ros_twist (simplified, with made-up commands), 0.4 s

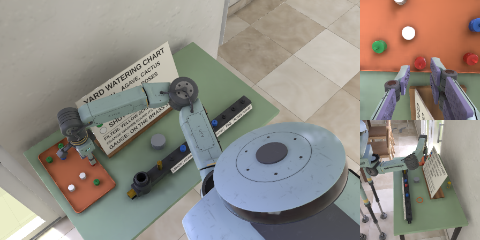R 685 212 67, 0 0 -100, 100 1 0, 32. Base. Camera 71 308 1160, 40 -35 -85, -66 -75 0

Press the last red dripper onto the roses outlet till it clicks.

twist: {linear: {x: 0.002, y: 0.000, z: -0.064}, angular: {x: 0.00, y: 0.00, z: 0.00}}
gripper: {position: 0.032}
cmd_vel: {linear: {x: 0.000, y: 0.000}, angular: {z: 0.000}}
